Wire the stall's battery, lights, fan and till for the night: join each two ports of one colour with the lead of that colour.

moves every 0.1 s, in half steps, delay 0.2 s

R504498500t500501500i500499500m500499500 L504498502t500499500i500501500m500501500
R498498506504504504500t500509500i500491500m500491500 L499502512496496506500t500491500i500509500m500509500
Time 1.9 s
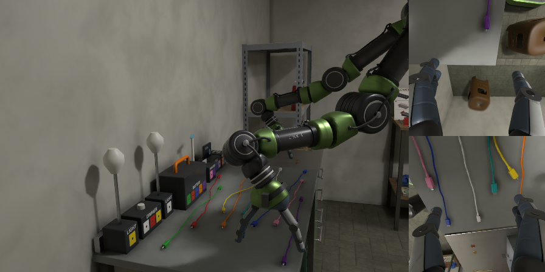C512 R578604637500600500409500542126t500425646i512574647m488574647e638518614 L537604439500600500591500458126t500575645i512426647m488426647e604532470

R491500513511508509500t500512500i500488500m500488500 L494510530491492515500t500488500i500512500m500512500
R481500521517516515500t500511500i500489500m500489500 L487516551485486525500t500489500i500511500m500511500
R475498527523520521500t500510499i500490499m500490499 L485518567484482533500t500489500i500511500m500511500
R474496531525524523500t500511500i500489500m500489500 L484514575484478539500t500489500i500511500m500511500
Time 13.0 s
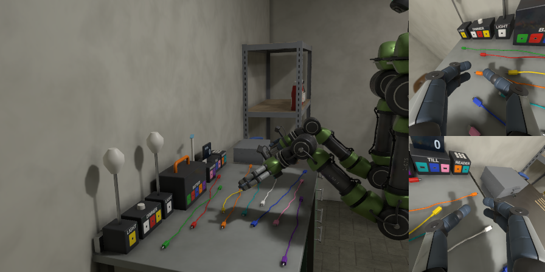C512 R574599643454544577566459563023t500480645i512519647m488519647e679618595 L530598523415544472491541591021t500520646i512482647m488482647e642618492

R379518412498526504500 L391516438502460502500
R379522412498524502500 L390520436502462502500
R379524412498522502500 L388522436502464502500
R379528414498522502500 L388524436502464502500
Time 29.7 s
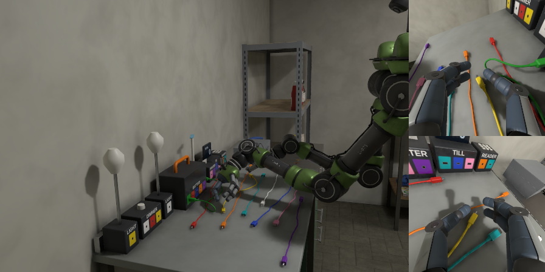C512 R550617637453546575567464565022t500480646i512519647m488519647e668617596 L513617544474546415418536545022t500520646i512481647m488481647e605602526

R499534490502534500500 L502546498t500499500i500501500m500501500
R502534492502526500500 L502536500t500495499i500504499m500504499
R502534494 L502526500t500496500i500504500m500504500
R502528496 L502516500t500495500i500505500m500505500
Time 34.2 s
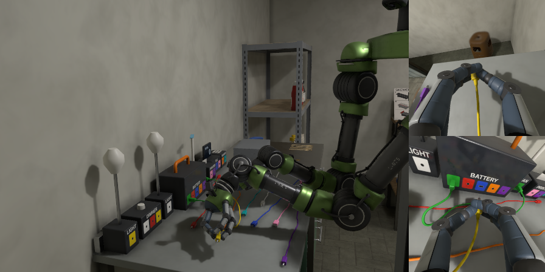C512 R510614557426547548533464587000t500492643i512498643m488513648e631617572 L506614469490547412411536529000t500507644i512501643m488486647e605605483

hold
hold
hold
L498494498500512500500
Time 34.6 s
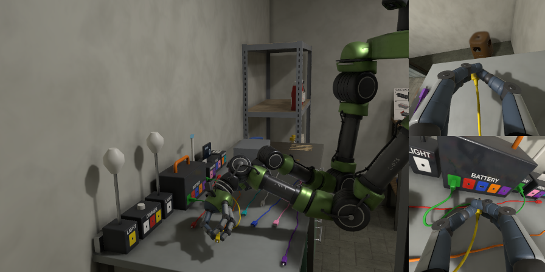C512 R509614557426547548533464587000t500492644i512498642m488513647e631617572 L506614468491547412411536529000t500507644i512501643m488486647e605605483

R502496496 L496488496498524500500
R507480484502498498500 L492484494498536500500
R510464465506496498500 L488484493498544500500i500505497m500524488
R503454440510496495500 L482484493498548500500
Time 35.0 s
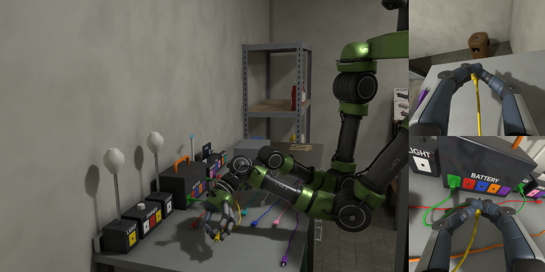C512 R509614557426547548533464587000t500492644i512498642m488513647e631617572 L505614468487547413413536533000t500507644i512501643m488486647e606606483

R490456420510496493500 L480486491498550500500
R473466407510496493500 L475486489498550500500
R461476402510494493500 L473488489496550500500
R451490402510494493500 L471490487496550500500
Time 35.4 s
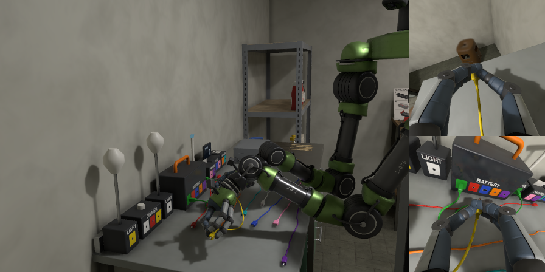C512 R510609549426546548531460586000t500492644i512498642m488513647e626616569 L502611467466546418423537552000t500507644i512501643m488486647e611609479

R443498405508494496500 L469492490496550500500
R435506409508496496500 L469494488498550500500
R429512414508496496500 L469494488498550500500
R424518422508496496500t500515493i500493496m500474486 L469496488498550500500
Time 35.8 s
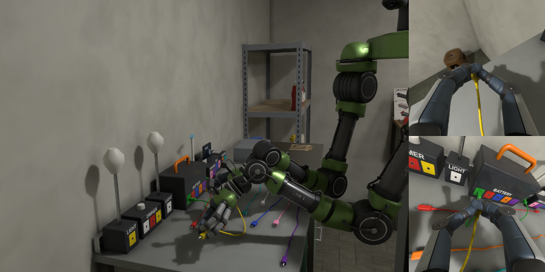C512 R503606534426546549527454585000t500492644i512498642m488513647e615613561 L497610466446545429440538570000t500507644i512501643m488486647e615612475

R420524428506494496500t500519490i500490494m500471484 L469496488498550500500
R419528438506494496500t500522488i500488493m500469482 L471500489498550500500
R419532446506494496500t500525485i500486491m500466480 L473500489496552500500
R422532456506496496500t500528482i500484489m500464477 L476502491496550500500
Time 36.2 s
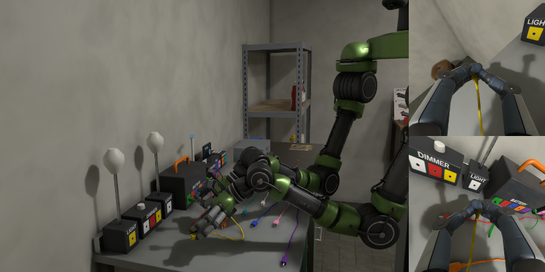C512 R491609521426546550525450583000t500492644i512497642m488513647e604606552 L491610464429544445461539583000t500507644i512501643m488486647e617612471

R428532466504496498500t500529481i500484489m500462476 L480502491496550500500
R437528475504496498500i500484489m500462475 L484502493498544500500
R447524483t500528482 L488500495498538500500
R466514492 L494498496500526500500
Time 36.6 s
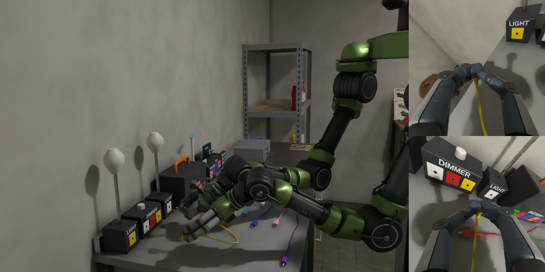C512 R478614513426546550522446582000t500493643i512495641m488513647e594599546 L487610463417544465484541590000t500507644i512501643m488486647e616612467

R482508497t500526485i500486491m500463477
Rt500521489i500490494m500467480
Rt500516493i500494497m500471484 L502498502
Rt500510496i500498499m500475487
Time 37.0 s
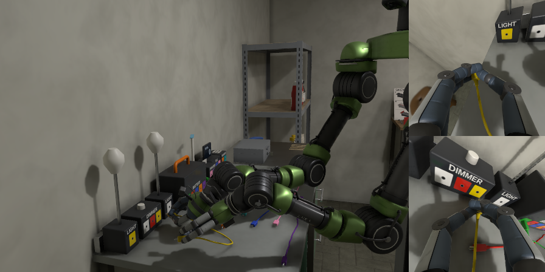C512 R471617511426546550521445581000t500493643i512495641m488513647e589594543 L485611462412544480499541591000t500508644i512501643m488486647e614611464

Rt500510497i500499499m500476488
Rt500511496
Lt500490496m500524487
hold
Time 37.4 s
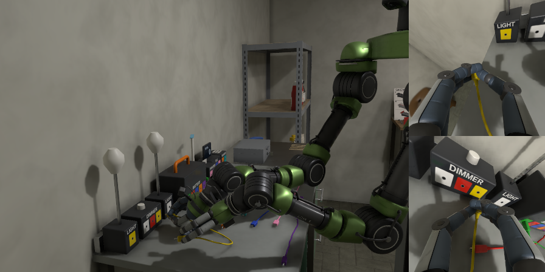C512 R471618511426546549520445581000t500491644i512496642m488512647e589594543 L485611462412544480500541591000t500508644i512501643m488486647e614611464

L502498504
hold
hold
R492504508502494500500
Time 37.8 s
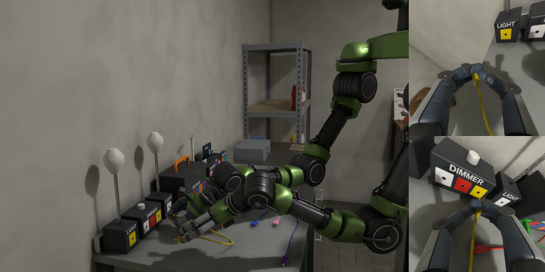C512 R471618511426546549520445581000t500491645i512497642m488512647e589594543 L485611462412544480500541591000t500508644i512501643m488487647e614611464

R485510513502488498500
R479512517
R477510515
R481504513
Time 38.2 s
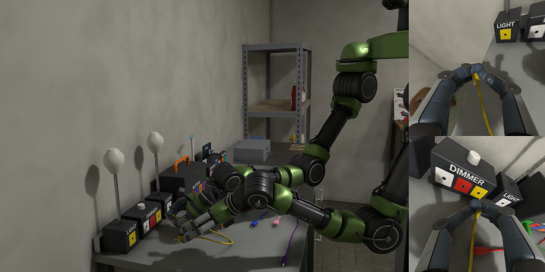C512 R470618511425546548518445581000t500491645i512497642m488512647e589594544 L485611463412544480500541591000t500508644i512501643m488487647e614611464

R484502509
R488500507
R490500507
R490500507
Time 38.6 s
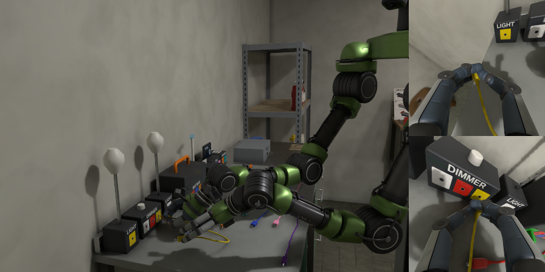C512 R466620513424546546516444582000t500491645i512497642m488512647e587593545 L485611463412544480500541591000t500508644i512501643m488487647e614611464

R488500509
R486498509
R483500511t500516492i500495497m500475486
R479500513t500520489i500492495m500472484
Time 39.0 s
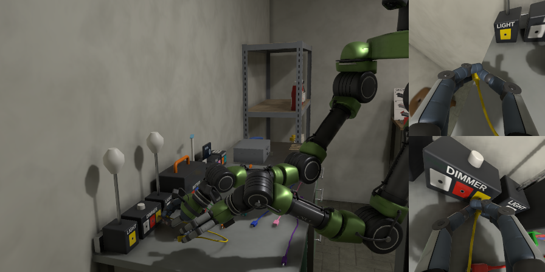C512 R465620514424546546515444582000t500491645i512497642m488512647e586592545 L485611463412544480500541591000t500508644i512501643m488487647e614611464

R475502515t500524486i500489493m500470482 L500500502
R473502517t500527484i500487492m500467481
R471502518t500529481i500486490m500465478
Rt500533476i500485490m500467483
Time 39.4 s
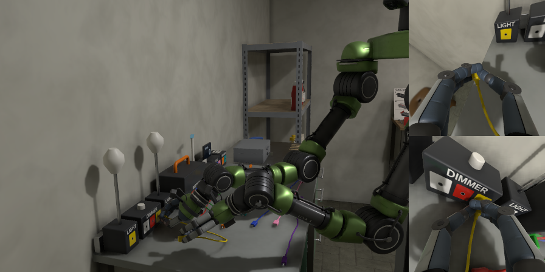C512 R463620514424546546515445582000t500491644i512495641m488512646e584590545 L485610462412544480500541591000t500508644i512501643m488487647e614611464

hold
R475500517
hold
Rt500528481m500464481
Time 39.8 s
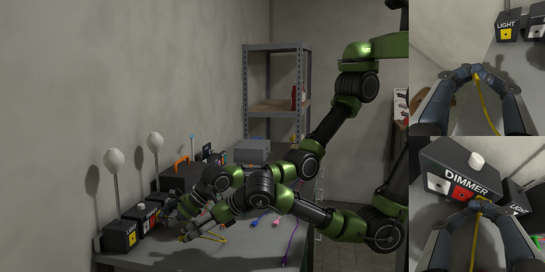C512 R462621515425547546516444582000t500495641i512494640m488514647e583588545 L485610462412544480500541591000t500508644i512501643m488487647e614611464

hold
R485496511t500522487i500489493m500472487
R492496508t500508496i500496498m500490497
R502496506t500499500i500501500m500501500
Rt500498500i500502500m500502500
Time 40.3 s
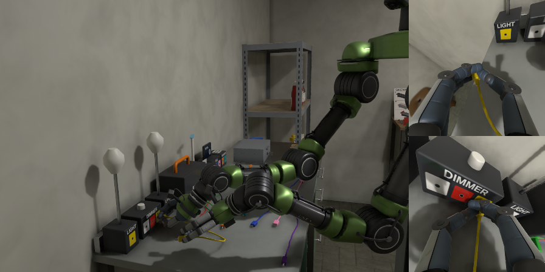C512 R462621515425547546516444582000t500496641i512494640m488515647e582588544 L485610462412544480500541591000t500508645i512501643m488487647e613611464

Ri500502500m500502500
R506496504t500502499
R508494506
Rt500502499i500502501
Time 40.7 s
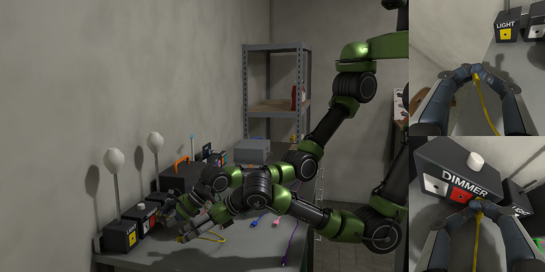C512 R461621515424546546516445582000t500492641i512495640m488517648e583589545 L484611463412544480500541591000t500508645i512501643m488487647e613611464

Rt500498501i500512504m500499500
R506496506t500495502i500516505m500498499
R508496504t500493503i500518506
R514492501m500498499
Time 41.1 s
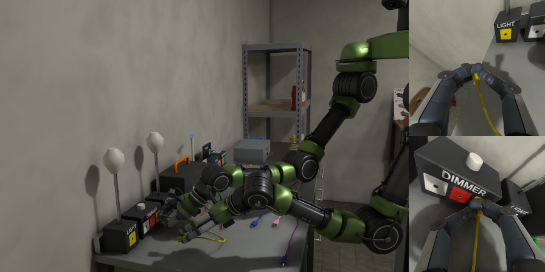C512 R462620515424546546516445582001t500491642i512499641m488517648e584590545 L485611462412544480500541591000t500508645i512501643m488487647e614611464

R520484495t500496502
R535470488t500499501i500502501
R551454481 L500496502498502500500
R567442476i500501501 L490490509496510500500
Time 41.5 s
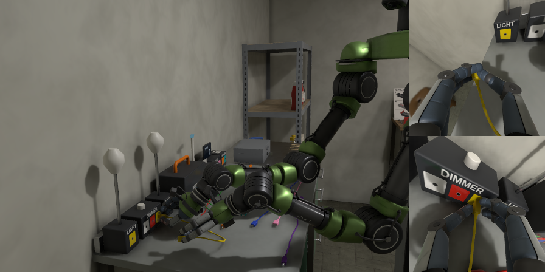C512 R464619515424546546515445582013t500484645i512514646m488515647e585591546 L485611463412544480500541591000t500508645i512501643m488487647e614611464

R575438474498500502500 L477486517492520498500
R565446483494504506500 L455488528488530499500
R550464495489508511500 L436496539486538499500
R534490506487510515500 L420512548484542497500
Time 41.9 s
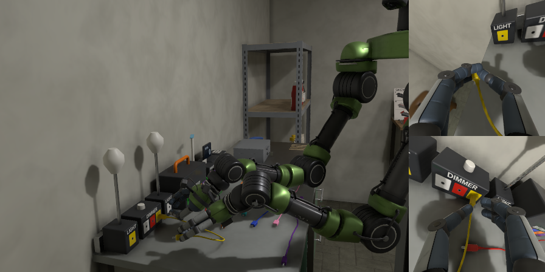C512 R474611512423546545515445582014t500484645i512515647m488515647e590595545 L483610464411544484506543590000t500508645i512501643m488487647e612611464

R525514511485510515500 L411524553484542497500
R517520509 L411532553486540497500t500487494i500506497m500525487
L418534548488536499500t500483492i500509495m500527485
R506504504498502504500 L432532540490530499500t500479489i500512493m500530483
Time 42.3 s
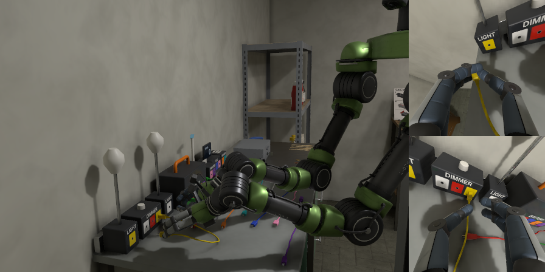C512 R479609512423544546523452585014t500484645i512515647m488515647e596600546 L470612471410544500525550583000t500508645i512501643m488487647e600604463

L446526531492524498500t500476486i500514491m500533480
L465516520t500473483i500516490m500535478
L483508511t500470480i500517488m500538475
L496502506498504500500t500475485i500513491m500535479
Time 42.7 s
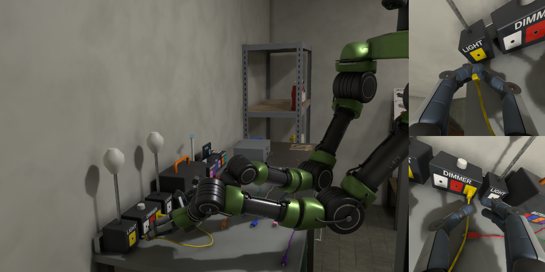C512 R480611512422543546525454585014t500484645i512515647m488515647e598601547 L459617477412546512538554575000t500508644i512504642m488487647e588596463

Lt500481490i500509494m500531482
Lt500487494i500504497m500527485
Lt500491497i500501499m500524488
hold
